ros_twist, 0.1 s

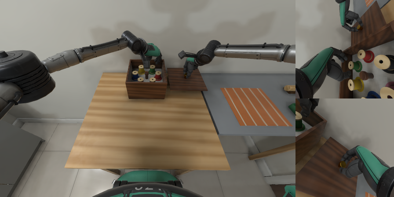R 646 -231 79, -1 0 -100, 100 -2 -1, 17, tips 15 28 124, 24 60 126, 6 59 125, -10 40 60, -21 40 54. L 679 -26 132, 40 7 -91, -43 90 -13, 40, tips 15 -20 124, 24 -74 125, 7 -75 125, -10 -40 66, -22 -39 60. Base. Head 0 45. Camera 131 -1 500, 62 0 -78, 0 -100 0

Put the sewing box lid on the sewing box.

right_twist: {linear: {x: -0.005, y: -0.005, z: 0.226}, angular: {x: 0.00, y: 0.00, z: 0.00}}
right_gripper: {position: 0.002}
right_thumb: {thumb_x: 0.000, thumb_y: 0.022, thumb_z: -0.021}
right_index: {index_x: -0.009, index_y: -0.010, index_z: -0.010}
right_middle: {middle_x: -0.002, middle_y: -0.010, middle_z: -0.010}
right_ring: {ring_x: 0.001, ring_y: 0.009, ring_z: -0.017}
right_little: {little_x: 0.000, little_y: 0.000, little_z: 0.000}
left_twist: {linear: {x: -0.114, y: 0.142, z: 0.053}, angular: {x: -0.07, y: 0.23, z: 0.54}}
left_gripper: {position: 0.040}
left_thumb: {thumb_x: 0.000, thumb_y: 0.000, thumb_z: 0.000}
left_index: {index_x: 0.000, index_y: 0.000, index_z: 0.000}
left_middle: {middle_x: 0.000, middle_y: 0.000, middle_z: 0.000}
left_ring: {ring_x: 0.000, ring_y: 0.000, ring_z: 0.000}
left_little: {little_x: 0.000, little_y: 0.000, little_z: 0.000}
cmd_vel: {linear: {x: 0.000, y: 0.000}, angular: {z: 0.00}}
head: {pan: 0.00, tilt: 0.00}
